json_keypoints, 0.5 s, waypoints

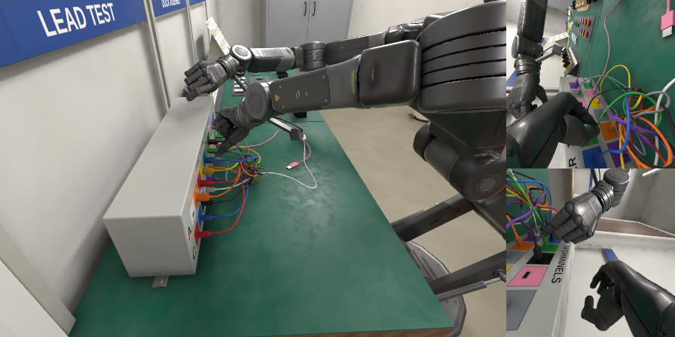R 726 -54 195, 84 33 -42, -17 91 37, 6, tips 17 32 106, 18 62 108, 6 43 74, -10 40 66, -21 39 59. L 636 34 97, 63 0 -78, 0 100 1, 0, tips 18 -37 125, 18 -49 125, 7 -45 63, -10 -43 56, -22 -42 51. Base. Camera 572 622 431, -2 -83 -56, -100 4 -2
{"right": {"points": [624.8, -93.2, 245.9, 728.2, -65.6, 190.1, 723.8, -41.6, 199.9], "thumb": [17.2, 31.5, 106.4], "index": [17.8, 62.3, 107.8], "middle": [6.0, 43.3, 73.9], "ring": [-9.6, 40.2, 66.2], "little": [-21.4, 38.7, 59.3]}, "left": {"points": [560.3, 33.7, 189.9, 636.0, 43.9, 96.7, 635.9, 23.9, 96.6], "thumb": [17.5, -37.1, 124.9], "index": [17.5, -48.7, 124.8], "middle": [6.5, -45.5, 62.5], "ring": [-10.4, -42.6, 55.6], "little": [-22.0, -42.2, 50.8]}, "base": [0.0, 0.0, 0.000]}

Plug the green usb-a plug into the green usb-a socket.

{"right": {"points": [625.8, -93.6, 245.4, 729.2, -65.9, 189.5, 724.8, -42.1, 199.3], "thumb": [17.4, 30.9, 106.5], "index": [17.9, 62.5, 107.5], "middle": [5.7, 43.3, 73.5], "ring": [-9.6, 40.3, 66.3], "little": [-20.9, 38.8, 58.9]}, "left": {"points": [568.7, 33.7, 190.0, 645.9, 43.5, 98.1, 645.8, 23.5, 98.1], "thumb": [17.4, -59.8, 115.9], "index": [20.8, -30.2, 115.8], "middle": [6.5, -45.5, 62.4], "ring": [-10.6, -42.8, 55.2], "little": [-21.6, -42.2, 50.9]}}
